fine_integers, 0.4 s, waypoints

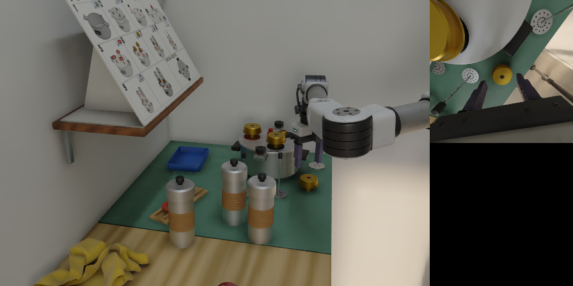R 625 -105 88, 1 -1 -100, -66 -75 0, 63. Base. Camera 466 1092 633, 33 -86 -38, -94 -35 -1
62506,-10512,8762,29349,-11132,141,6347,0,0,0

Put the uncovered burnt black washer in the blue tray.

67128,-16568,17503,31086,-4032,45,6047,1,3,0
